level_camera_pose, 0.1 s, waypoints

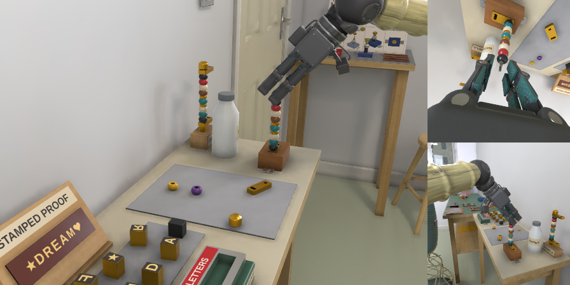R 129 231 905, -61 77 17, -28 -1 -96, 29. Camera 399, 1 36 93, 100 -2 0
R532558476439577517472499404029

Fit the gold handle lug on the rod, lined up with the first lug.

R532558476439577517472499404028
